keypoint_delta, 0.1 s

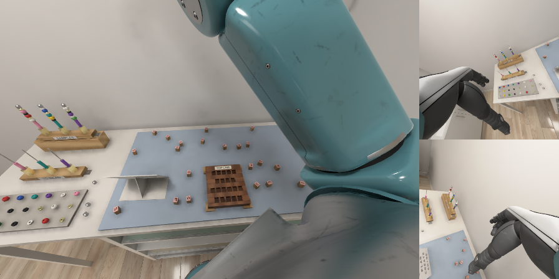R -232 -37 366, 0 100 0, -57 0 82, 83, tips 15 -12 123, 18 105 124, 5 66 114. L -524 57 -27, 0 100 0, 57 0 -82, 96, tips 15 12 123, 21 -106 124, 4 -106 125. Base. Head -35 45. Camera 549, 0 71 71, 100 0 0

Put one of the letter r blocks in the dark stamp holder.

R500500500494499509506499492t500500500i497500500m501478464 L500500500 E501500
